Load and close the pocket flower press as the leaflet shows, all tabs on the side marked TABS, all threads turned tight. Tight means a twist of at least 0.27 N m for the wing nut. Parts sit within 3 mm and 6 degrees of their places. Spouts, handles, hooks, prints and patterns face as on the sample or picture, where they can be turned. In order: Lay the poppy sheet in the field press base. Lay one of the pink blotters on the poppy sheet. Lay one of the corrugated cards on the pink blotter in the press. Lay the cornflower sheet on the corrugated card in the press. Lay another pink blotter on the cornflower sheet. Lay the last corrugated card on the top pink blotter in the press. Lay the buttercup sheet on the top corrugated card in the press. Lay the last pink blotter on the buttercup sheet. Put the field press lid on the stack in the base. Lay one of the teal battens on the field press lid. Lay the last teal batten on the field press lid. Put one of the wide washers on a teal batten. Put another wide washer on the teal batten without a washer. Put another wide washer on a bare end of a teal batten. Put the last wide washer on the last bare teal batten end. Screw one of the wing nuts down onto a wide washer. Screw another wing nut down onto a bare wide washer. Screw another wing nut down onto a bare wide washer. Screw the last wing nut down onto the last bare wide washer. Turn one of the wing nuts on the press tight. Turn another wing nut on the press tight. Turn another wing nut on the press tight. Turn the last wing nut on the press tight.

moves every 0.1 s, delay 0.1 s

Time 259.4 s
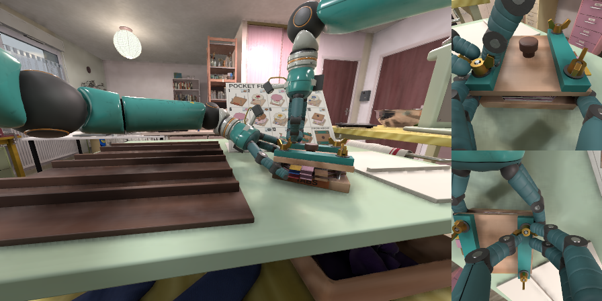C513 R544511344500600500543500590007t500487646i512513647m488510647e598453294 L537525334580542458451507413118t500569645i512433646m488435648e434496309

hold
R500501501500503500500t500501499m500501500
R500501502501495500500t500499499i500500499m500502500
R500501502501487500500t500496500i500503500m500506500 Lt500468504i500511503m500532503
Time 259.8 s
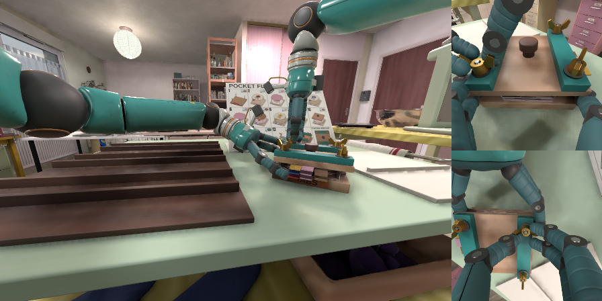C513 R544511344500600500540500592008t500487646i512512647m488510647e598454294 L537525334580542458450507413118t500569645i512434645m488435648e434496309

R500499502500486499500t500495500i500506500m500507500
R500496501500488499500t500495500i500506500m500506500 Lt500470504i500510503m500531503
R500489501500490500500t500495500i500507500
R500484500500490500500t500496500i500505500e498491499
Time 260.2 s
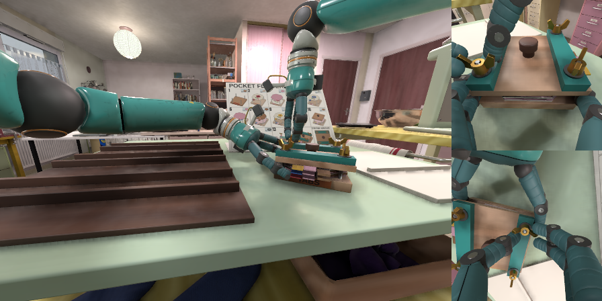C513 R544510345500600500520500598018t500482645i512517647m488517647e598454294 L538525334581542459452507412118t500569646i512434646m488435648e433497308

R502489499500483500500t500499500i500501500e501493498
R505496497500473500500e505499497
R508500496500460500500t500501500e507503497 L501501501t500469504
R509500495500451500500e508502496 L501502501500499500500
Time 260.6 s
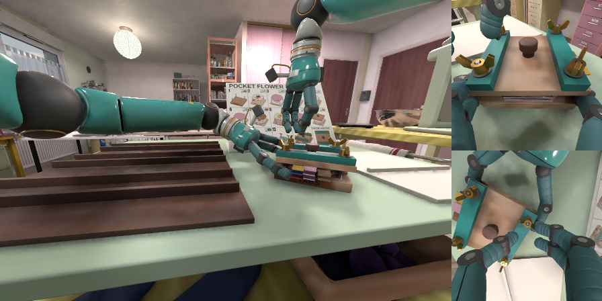C513 R544506338500600500488500599021t500480645i512519647m488518647e596452286 L536524328581542458451507413118t500569646i512433646m488435648e430496304

R509499495500448500500e508502496 L502502501
R508499495500447500500e508504496 L502503501500498500500
R509500495499447500500e508502495
R509500495500447500500 Lt500467503i500511502m500532502
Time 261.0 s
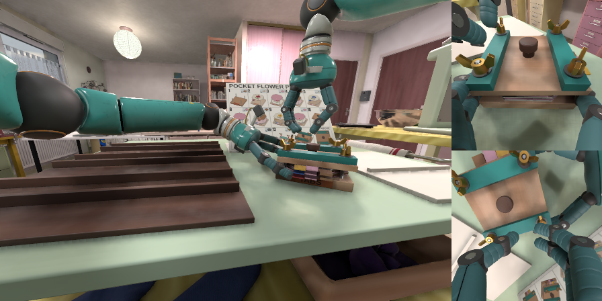C513 R547505335500600500421500561021t500481645i512519647m488518647e600453284 L536524328581542460453507412118t500569646i512434646m488435648e430497304

R509500495500447500500
R509500495500447500500
R510500495500447500500e508502496
R510499496500447500500e508500494 L500503500501500500500t500469504i500510503m500531503
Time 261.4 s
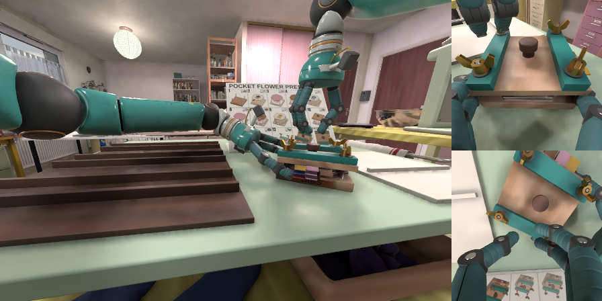C513 R551505333499600500401500485021t500481645i512519647m488518647e604455281 L536525328582542460453507412117t500569646i512434646m488435648e430497304

R509500495500447500500e507501495
R509500495500447500500e507501496 Lt500471504i500509503m500530503
R508500495500447500500
R508500496500447500500 Lt500468503i500510502
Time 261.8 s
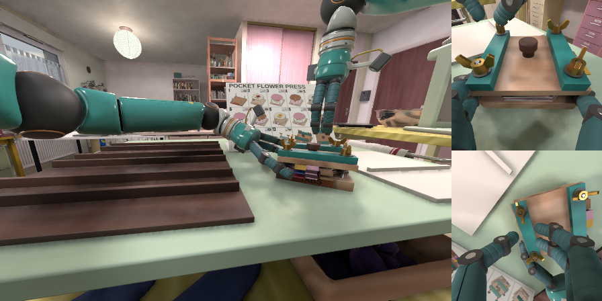C513 R557505337500600500444500417021t500481645i512519647m488518647e610455286 L538525334582542462455507411118t500569646i512433646m488435648e432497308

R509501495500447500500 Lt500467503i500511502m500531502
R508500495500449500500e507500494
R507500496500459500500
R505500498500471500500 Lt500469504m500531503
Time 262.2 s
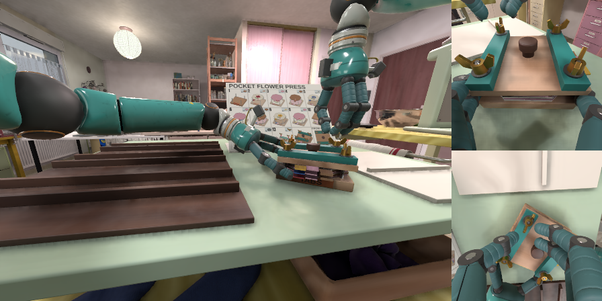C513 R559505328500600500515500401021t500481645i512519647m488518647e611456276 L536525328582542460453507412117t500569646i512433645m488435647e430497304

R503501499500485500500
R501500500500495500500 Lt500471504i500510503m500530503
hold
hold
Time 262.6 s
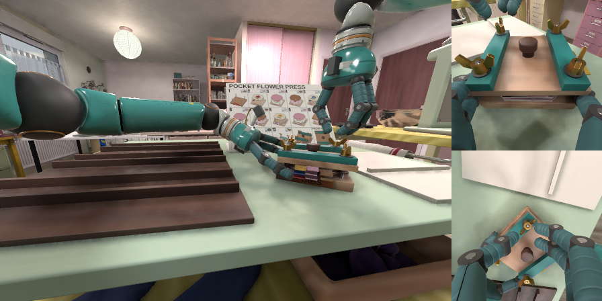C513 R560505328500600500534500406021t500481645i512519647m488518647e612457275 L536525328582542460453507412118t500569646i512433645m488435648e430497304

R500500501500512500500
R501501501500524500500 Lt500469503m500531503
R501501501500534500500
R501501501500542500500e501496500
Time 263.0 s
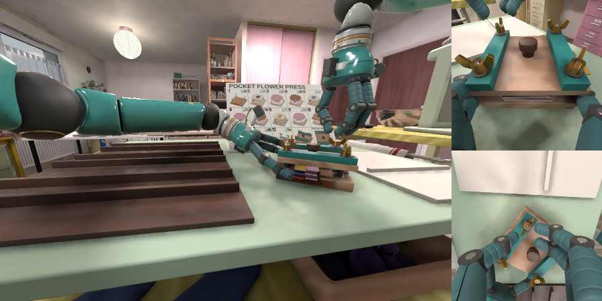C513 R560505328500600500511500401021t500481645i512519647m488518647e612457275 L537525328582542460453507412118t500569646i512433646m488435648e430497304

R501501502500545499500
R501501501500546500500
R501501501500547500500
R502501501500547500500e500497500
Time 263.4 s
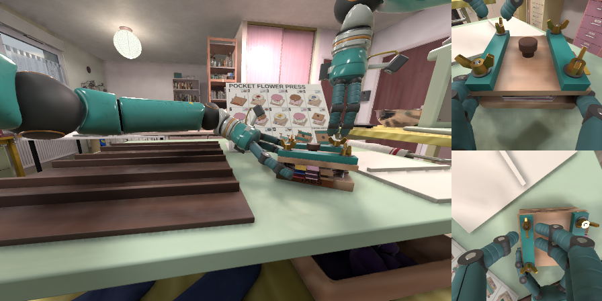C513 R563506335500600500447500415021t500481645i512519647m488518647e615456283 L538525334582542461455507411118t500568646i512433646m488435647e432497308

R501501502500546500500
R501500502500546500500
R501501501499543500500e499496500 Le500501501
R501501501500537500500
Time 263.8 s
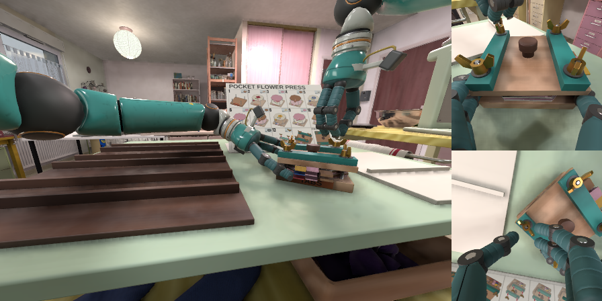C513 R561506329500600500404500472021t500481645i512519647m488518647e612456275 L537525328582542460453507412118t500568646i512433646m488435647e430497304

R501504501500525500500
R501509501500514500500
R500512500
R500512500
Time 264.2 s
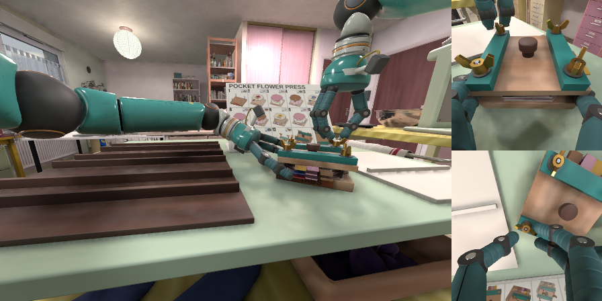C513 R562509329500600500400500505021t500481645i512519647m488518647e612455275 L536525328582542460453507412118t500568646i512433646m488435647e430496304

R500508500500500500500
hold
hold
hold
R500500500500502500500t500505500i500495500m500495500
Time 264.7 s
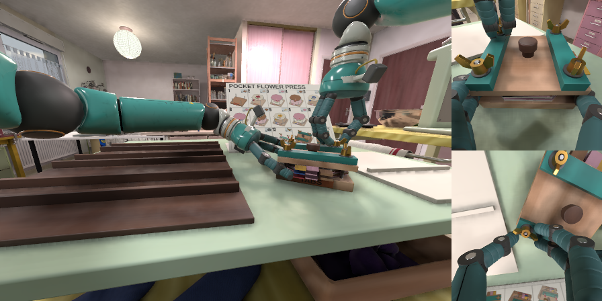C513 R562511329500600500400500505021t500481645i512519647m488518647e612456275 L536525328582542460453507412118t500568646i512433646m488435647e430496304

R500500501500504500500
R501500501500506500500t500505500i500495500m500495500
R501500500500509500500t500503499i500498499m500497499
R501500500500515500500t500512495i500491497m500491497
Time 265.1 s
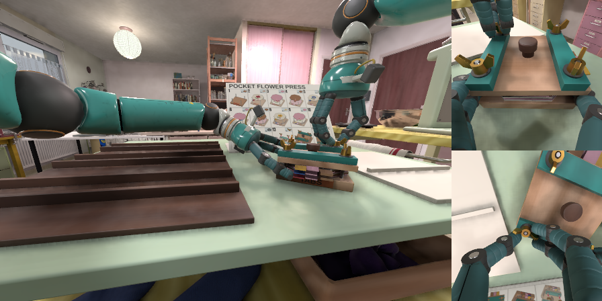C513 R562511329500600500401500510012t500485646i512514647m488514647e612456275 L536525328582542460453507412118t500568646i512433646m488435647e430496304

R501500500500521500500t500520490i500485493m500485493
R501500500500525500500i500486494
R500499499500528500500t500516493m500492497e501496499
R500499499500530500500t500514494i500485494m500498500
